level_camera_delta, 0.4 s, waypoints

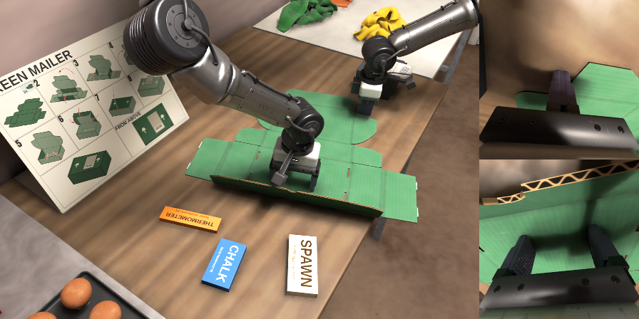R 116 662 632, 0 100 0, -96 0 28, 80. L 344 664 903, 0 100 1, -28 1 -96, 0. Base. Camera 1476, -1 69 73, 100 1 0

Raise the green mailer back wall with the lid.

R500509502500499500501 L501494499483500508500 B500500500
